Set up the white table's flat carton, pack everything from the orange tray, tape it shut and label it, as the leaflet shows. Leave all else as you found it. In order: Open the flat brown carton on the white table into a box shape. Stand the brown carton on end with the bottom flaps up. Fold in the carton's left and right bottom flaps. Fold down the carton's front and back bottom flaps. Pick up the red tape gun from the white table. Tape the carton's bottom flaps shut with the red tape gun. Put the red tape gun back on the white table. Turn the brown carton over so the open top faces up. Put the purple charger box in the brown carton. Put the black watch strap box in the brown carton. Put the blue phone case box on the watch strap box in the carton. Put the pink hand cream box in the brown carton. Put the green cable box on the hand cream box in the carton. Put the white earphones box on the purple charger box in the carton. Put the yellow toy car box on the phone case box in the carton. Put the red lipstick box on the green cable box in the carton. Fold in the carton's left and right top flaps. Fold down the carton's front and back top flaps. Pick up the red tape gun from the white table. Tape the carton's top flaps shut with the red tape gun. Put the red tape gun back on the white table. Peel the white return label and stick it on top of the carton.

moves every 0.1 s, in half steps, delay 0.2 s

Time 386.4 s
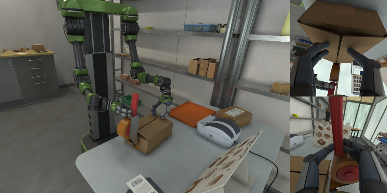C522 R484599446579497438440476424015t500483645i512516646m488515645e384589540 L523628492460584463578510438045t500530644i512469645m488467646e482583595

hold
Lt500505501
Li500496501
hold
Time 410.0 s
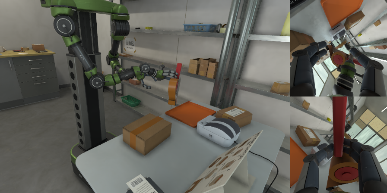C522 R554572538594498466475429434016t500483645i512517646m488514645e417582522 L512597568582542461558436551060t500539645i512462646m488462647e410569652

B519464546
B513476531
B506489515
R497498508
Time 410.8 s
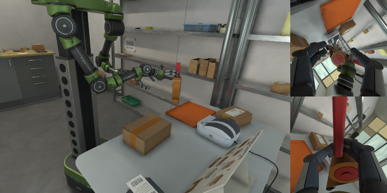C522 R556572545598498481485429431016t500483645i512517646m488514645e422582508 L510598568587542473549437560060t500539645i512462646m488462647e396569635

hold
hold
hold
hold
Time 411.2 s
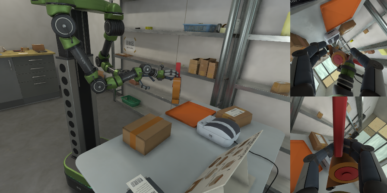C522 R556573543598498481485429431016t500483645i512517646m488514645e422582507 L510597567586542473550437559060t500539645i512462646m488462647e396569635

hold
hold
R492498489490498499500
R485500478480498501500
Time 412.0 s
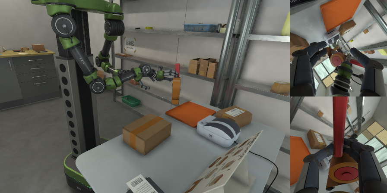C522 R554573540598496483486421440016t500483645i512517646m488514645e420583506 L510598567587542473550437559060t500539645i512462646m488462647e396569635

R449512410418488508500
R449512408417488510500
R449510410417486512500
R449510408419484515500
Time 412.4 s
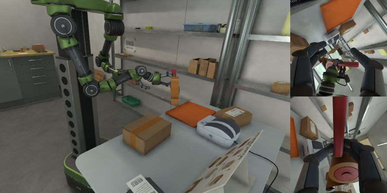C522 R546576525600494493493402481016t500483645i512517646m488514645e410587499 L510597567587542473550437559060t500539645i512462646m488462647e396569635

R449510408420482519500
R446510407422482523500
R447510409423482527500
R447510409426482531500
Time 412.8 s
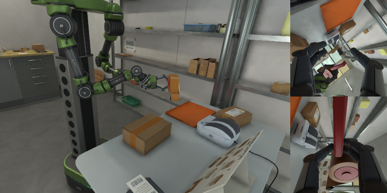C522 R539578513600501502500402518016t500483645i512517646m488514645e405588496 L510597567587542473550437559060t500539645i512462646m488462647e396569635

R449510408426482535500
R449508408429480538500
R449508408431480542500
R449508408434480546500
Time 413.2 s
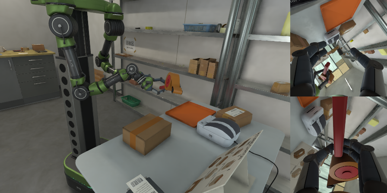C522 R530580497597523509513421560016t500483645i512517646m488515646e400589493 L510597567587542473549437559060t500539645i512462646m488462647e396569635

R448508406436480549500
R451506408439480551500
R451506408443480555500
R451506408446480558500
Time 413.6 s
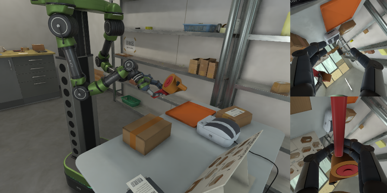C522 R523582484588547508521447582016t500484645i512517646m488515646e402589492 L510597567587542473549437559060t500539645i512462646m488462647e396569635

R451506408450480560500t500531482i500474488m500479490
R451508408452480563500
R453506410457482567500
R453508410459482568500t500529484i500473488m500478489
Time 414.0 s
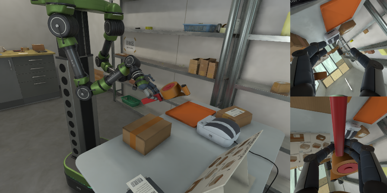C522 R515585469568574499523480595015t500484644i512517646m488516647e408588491 L510597567587542473549437559060t500539645i512462646m488462647e396569635

R455508409463484570500
R455510409468484571500
R455510407472486575500
R453510408476486576500m500476488
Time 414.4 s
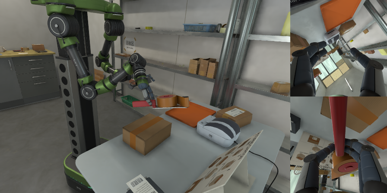C522 R507587455536592486515509599015t500485644i512518646m488517647e417585488 L510597567587542473549437559060t500539645i512462646m488462647e396569635

R453510408481488577500
R453512408485488577500
R455512407491490578500
R454514405493492580500
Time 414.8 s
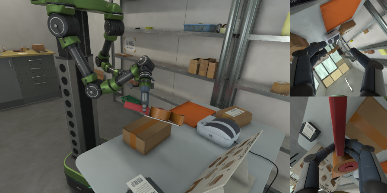C522 R498590438491596475498525597015t500485644i512518646m488517647e427581484 L510597567587542473549437559060t500539645i512462646m488462647e396569635

R454514405497494579500
R452516406501496579500
R452516406505498578500
R452518406509498579500
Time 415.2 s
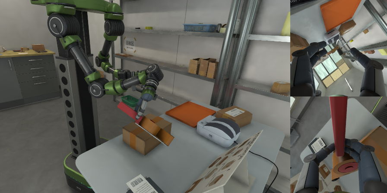C522 R490593423452583472483523596015t500485644i512518646m488517647e434576478 L510597567587542473549437559060t500539645i512462646m488462647e396569635

R453518408511500577500
R455516411512502573500
R464512428510502559500t500528485
R472508447508500543500
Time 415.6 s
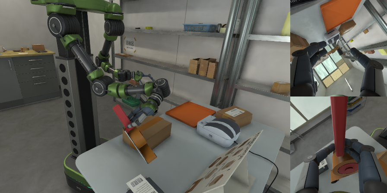C522 R482596408421556475476509597015t500485644i512518646m488517647e441570470 L510597567587542473549437559060t500539645i512462646m488462647e396569635

R482504472505500523500
R490500487
hold
hold
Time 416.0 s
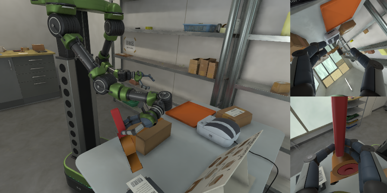C522 R478597401411541478476501597015t500485644i512518647m488517647e445566466 L510597567587542473549436559060t500539645i512462646m488462647e396569635

hold
hold
Ri500472487m500476487
R500498502
hold
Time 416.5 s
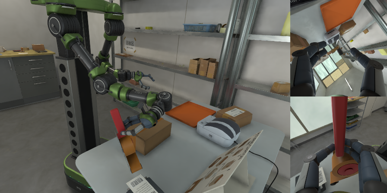C522 R478597401411541478476501597015t500485644i512518647m488517647e445566466 L510597567587542473549437559060t500539645i512462646m488462647e396569635

hold
hold
Rt500527486
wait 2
R500502502
R501510504502500498500
R501524508503500493500
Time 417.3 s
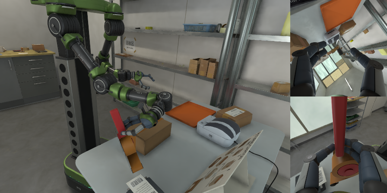C522 R478597401411541478476501597015t500485644i512518647m488517646e445566466 L510597567587542473549436559060t500539645i512462646m488462647e396569635

R500534512503500492500
R500542514505500489500
R500546514504500487500
R494546513506500483500
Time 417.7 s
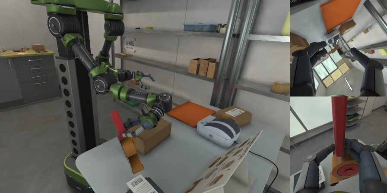C522 R479601402413543478476500597015t500485644i512518647m488517646e444566466 L510597567587542473549437559060t500539645i512462646m488462647e396569635

R485544508505500481500
R468540501507500475500
R452536491508500471500
R441532486509500466500
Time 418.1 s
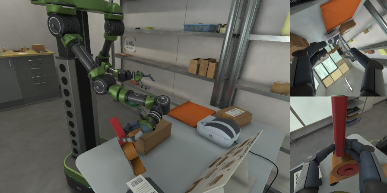C522 R478609404417551479476500597015t500485644i512518647m488517646e441570468 L510597567587542473549437559060t500539645i512462646m488462647e396569635

R435532481509500464500
R433534481509500462500
R433536481509500462500
R435540481511500462500
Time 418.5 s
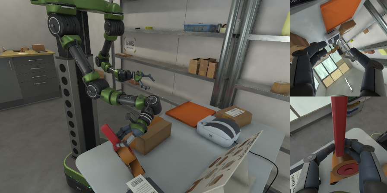C522 R469615402427566482476500597015t500485644i512518647m488517646e428578469 L510597567587542473549436559060t500539645i512462646m488462647e396569635

R437542481511500462500
R439546482511500460500
R443550484511500460500
R447552485509500462500t500526487m500475487
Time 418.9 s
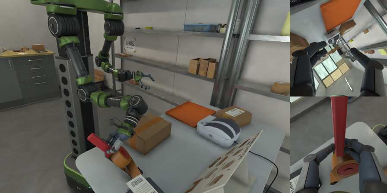C522 R460622398442580486476499597015t500485644i512518647m488517646e415584472 L510597567587542473549437559060t500539645i512462646m488462647e396569635

R454554486509500464500
R458554488509500466500
R460554487509500466500
R464552489508500469500
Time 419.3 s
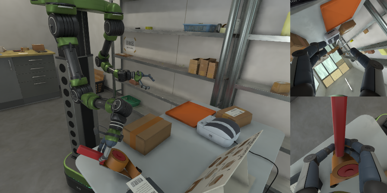C522 R452631396460591490476500597015t500485644i512518647m488517646e405587476 L510597567587542473549436559060t500539645i512462646m488462647e396569635

R470548490506500473500
R477544493507500475500
R481540495505500479500
R483540494505500479500
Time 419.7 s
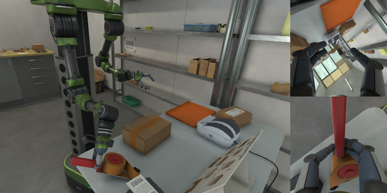C522 R448639394474596494475499597015t500485644i512518647m488517646e399588478 L510597567587542473549436559060t500539645i512462646m488462647e396569635

R485540494505500481500
R485540494505502481500
R487538496505502481500i500471486
R487530496504502485500
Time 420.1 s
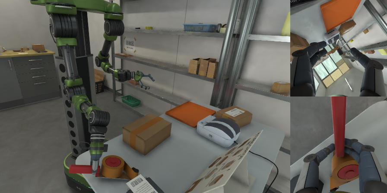C522 R445647393487599497475500597015t500485644i512518647m488517646e395589481 L510597567587542473549436559060t500539645i512462646m488462647e396569635

R490524497503500490500
R494514499501500494500
hold
R498502502t500528486m500478490
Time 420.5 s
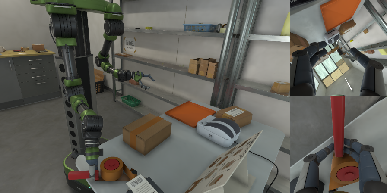C522 R444652392495600499476499597015t500484645i512517647m488515644e394589481 L510597567587542473549436559060t500539645i512462646m488462647e396569635

hold
hold
hold
Rt500515494i500485494m500489496
Rt500501500i500499500m500499500
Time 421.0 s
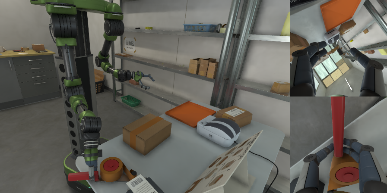C522 R443652393497600500476500597016t500483645i512517647m488515644e394589482 L510597567587542473549436559060t500539645i512462646m488462647e396569635

Rt500499500i500501500m500501500
Rt500498500i500503500m500503500
Rt500497500i500504500m500504500
Rt500492500i500509500m500509501
Rt500486500i500513500m500514502
Rt500489500i500510500m500511502
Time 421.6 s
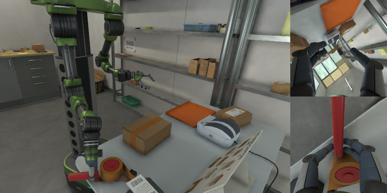C522 R443652393496600499476500597022t500480646i512520647m488518645e394589482 L510597567587542473549436559060t500539645i512462646m488462647e396569635

Rm500507501
Rm500503500
hold
hold
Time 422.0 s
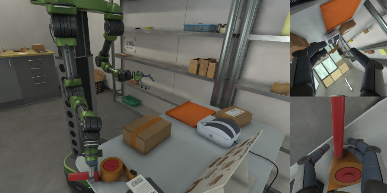C522 R443652393496600499476500597047t500467646i512532647m488531646e394589482 L510597567587542473549436559060t500539645i512462646m488462647e396569635

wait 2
R500490500
R500478500
R500456500
R500436500
R500420502
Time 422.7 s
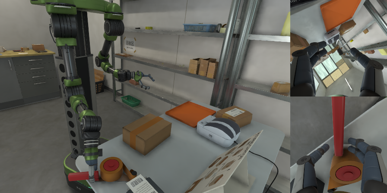C522 R443650392496600499476500597048t500467646i512532647m488531646e394589482 L510597567587542473549436559060t500539645i512462646m488462647e396569635

R502414502502502498500t500505500i500495499m500496500
R508422499505510493500t500511500i500494499m500490500
R513436494510524486500t500507500m500490500
R523456489517540477500t500506500i500495500m500495500
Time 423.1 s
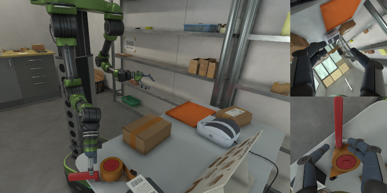C522 R444639393497600500476500597044t500469646i512530647m488530646e394589482 L510597567587542473549436559060t500539645i512462646m488462647e396569635

R530472486522554471500t500503500i500496500m500497500
R536484483526562466500i500496500
R536490483527566466500t500503499i500499500m500498500
R536492483527568466500t500509497i500495499m500494498
